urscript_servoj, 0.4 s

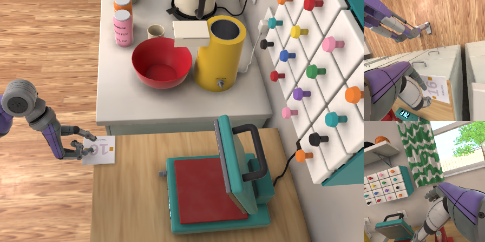R joints 110 36 -61 141 -144 87 -56, 436 35 377, 41 74 -53, 91 -27 33, 96, tips 15 -12 123, 21 106 124, 4 106 125, -13 107 122. L joints -18 33 59 123 -98 86 16, 286 460 41, 87 11 -48, 32 63 71, 9, tips 15 -30 124, 16 -63 125, 6 -43 74, -10 -40 66. Torso joints 462. Camera 432 19 838, 12 53 -84, 99 -10 8
servoj([1.9229, 0.6295, -1.0608, 2.4674, -2.5109, 1.5143, -0.9823]) # right
rq_move(0) # right
set_thumb([0.015, -0.012, 0.123]) # right
set_index([0.021, 0.106, 0.124]) # right
set_middle([0.004, 0.106, 0.125]) # right
set_ring([-0.013, 0.107, 0.122]) # right
servoj([-0.3222, 0.5687, 1.0224, 2.1528, -1.7125, 1.5046, 0.2879]) # left
rq_move(232) # left
set_thumb([0.015, -0.030, 0.124]) # left
set_index([0.016, -0.063, 0.125]) # left
set_middle([0.006, -0.043, 0.074]) # left
set_ring([-0.010, -0.040, 0.066]) # left
set_torso([0.462])

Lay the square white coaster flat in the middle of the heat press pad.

servoj([1.9233, 0.6290, -1.0611, 2.4671, -2.5111, 1.5151, -0.9822]) # right
servoj([-0.4303, 0.3499, 1.0897, 2.2498, -1.7938, 1.3537, -0.2458]) # left
rq_move(226) # left
set_thumb([0.015, -0.029, 0.124]) # left
set_index([0.015, -0.065, 0.125]) # left
